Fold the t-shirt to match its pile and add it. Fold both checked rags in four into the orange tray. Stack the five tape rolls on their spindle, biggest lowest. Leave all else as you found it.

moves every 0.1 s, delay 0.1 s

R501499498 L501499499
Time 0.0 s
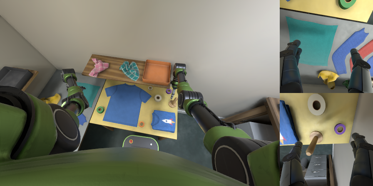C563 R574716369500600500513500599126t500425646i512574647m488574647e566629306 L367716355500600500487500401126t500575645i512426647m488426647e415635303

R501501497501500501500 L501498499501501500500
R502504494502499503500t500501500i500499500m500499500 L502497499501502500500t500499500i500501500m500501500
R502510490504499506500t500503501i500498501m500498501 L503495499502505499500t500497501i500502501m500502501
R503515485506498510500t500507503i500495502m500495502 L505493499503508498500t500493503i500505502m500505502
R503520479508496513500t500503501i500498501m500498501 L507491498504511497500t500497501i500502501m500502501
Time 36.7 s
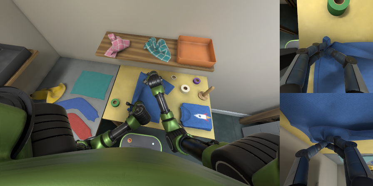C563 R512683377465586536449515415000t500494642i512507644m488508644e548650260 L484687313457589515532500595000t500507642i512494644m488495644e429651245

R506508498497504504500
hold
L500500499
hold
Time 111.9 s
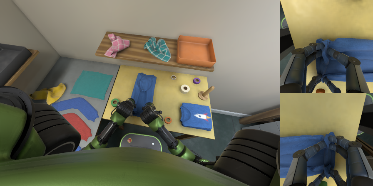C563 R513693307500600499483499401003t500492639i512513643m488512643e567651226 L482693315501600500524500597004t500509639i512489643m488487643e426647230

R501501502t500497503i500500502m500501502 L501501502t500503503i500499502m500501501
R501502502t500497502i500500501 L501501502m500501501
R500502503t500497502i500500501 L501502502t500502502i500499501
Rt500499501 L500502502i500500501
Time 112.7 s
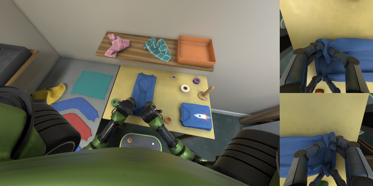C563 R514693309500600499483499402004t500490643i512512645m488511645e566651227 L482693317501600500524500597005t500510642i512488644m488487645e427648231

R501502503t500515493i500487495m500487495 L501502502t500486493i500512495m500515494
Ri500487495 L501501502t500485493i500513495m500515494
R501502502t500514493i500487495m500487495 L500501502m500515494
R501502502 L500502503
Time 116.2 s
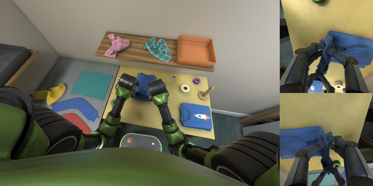C563 R519668333493600495481494402000t500492642i512510645m488509645e550652250 L488667341505600493511507599001t500508642i512490645m488489645e448653261

R504486519505501500500 L504487519504497499500
R505488520505501501500 L504487520505497499500
R505489520505501501500 L505488520505497499500
R505490520505501500500 L505490521505496499500
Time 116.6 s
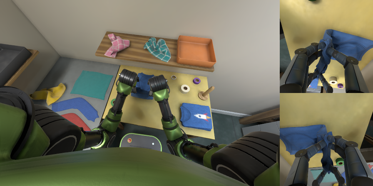C563 R520663341492600501480499402000t500492642i512510645m488509645e549652254 L489663348507600498507501600001t500508642i512490645m488489645e451652266

R505492521505501500500 L505492521505496498500
R505496522506501500500 L505496521506497498500
R505499522507501500500 L505500521507497498500
R505504520508501499500 L505505520508498499500
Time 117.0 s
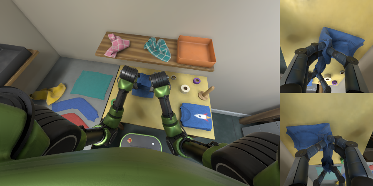C563 R522662348492599507479505402000t500492642i512510645m488509645e548651257 L491661355509600504503495600001t500509642i512490645m488490645e452651269

R505508519508502499500 L505508519508498499500
R505512518508502499500 L505511518508499499500
R505514517508501499500 L504514517508499499500
R504516516508501499500 L504515517508499500500
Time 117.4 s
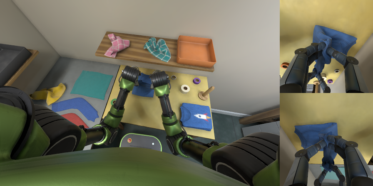C563 R524664354494599514477512403000t500492642i512510645m488509645e549651256 L492664361509599512502488599001t500509642i512490645m488490645e452651269

R504516516508501499500 L504516516508499500500
R504516516508501499500 L504516516508499499500
R504516516508501499500 L504517516508499499500
R503516516506501499500 L504516516506499499500
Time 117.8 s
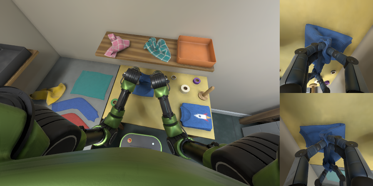C563 R525670360495597522476521405000t500492642i512510645m488509645e549651254 L494669367509598520501480598001t500509642i512490645m488490645e452652267

R504515517504501499500 L504515517504500500500
R504515517 L504515517503500500500
R504515517502501500500 L504515517
R504516517 L503516516502501500500
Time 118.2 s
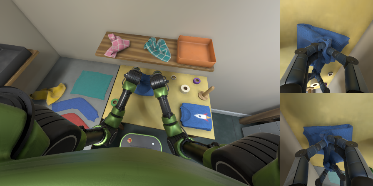C563 R526675365496596526476525406000t500492642i512510645m488509645e549651256 L495675373510597524500476597001t500509642i512491645m488490645e452651269

R504515516 L503515516
R504514515501501499500 L503514515
R503512512 L503512513
R502510509 L502510509
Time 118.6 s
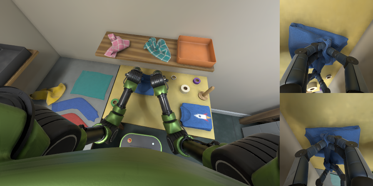C563 R528680371497596527475526407000t500492642i512510645m488509645e549651259 L496680379510596525501475597001t500509642i512491645m488490645e453651272

R501507507 L501507506
R501504504501500500500 L501504503
hold
L500500500
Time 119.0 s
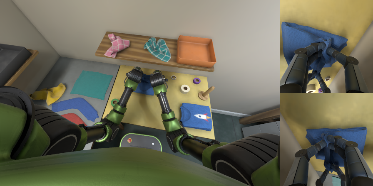C563 R528682373497596528475526407000t500492642i512510645m488509645e549650260 L497682380510596525501474597001t500509642i512491645m488490645e454651273

hold
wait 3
R500500500 L500500500
R500501501499501500500 L501501501500501500500
R501503503498501500500 L501503503499501500500
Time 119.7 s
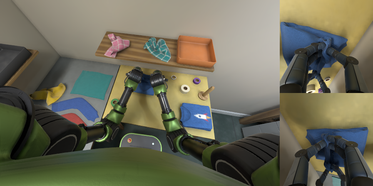C563 R528683373497596528475526407000t500492642i512510645m488509645e549650260 L497682381510596525501474597001t500509642i512491645m488490645e454650273

R502504504497501500500 L501505505498501500500
R502506506497501500500 L501507507497501500500
R502507507496501501500 L501508508496501501500
R502509508495500501500 L502508508496501501500
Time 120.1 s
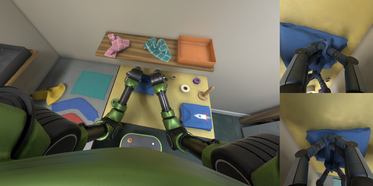C563 R529684375497597525473523406000t500492642i512510645m488509645e548650263 L497685383510597522503477597001t500509642i512491645m488490645e455650276

R502510508494500500500 L502509508495502501500
R502509507494500500500 L501509507495502501500
R501508506495501500500 L501508506495501501500
R501506504496500500500 L500507504496501501500
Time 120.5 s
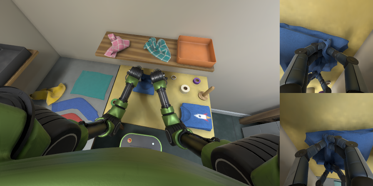C563 R529688378497598518473516405000t500492642i512510645m488509645e547648268 L498688385509598517505483598001t500509642i512491645m488490645e457648281

R501504503497500500500 L500505503497500501500
hold
R500501500
hold
